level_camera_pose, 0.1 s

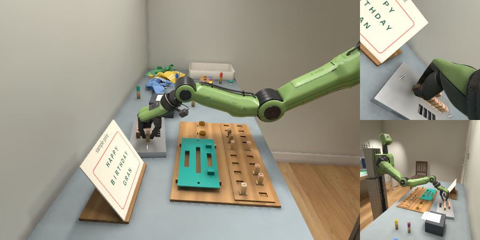R -104 436 797, -13 97 20, -99 -12 -6, 3, tips 15 33 124, 16 58 126, 6 45 63, -10 43 56. Base. Camera 482, 1 42 91, 100 -3 0
R474609449487597520401488494003t500500500i500500500m500500500r500500500 B500500500

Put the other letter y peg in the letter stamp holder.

R474607449487597520401488494007t501497500i500503500
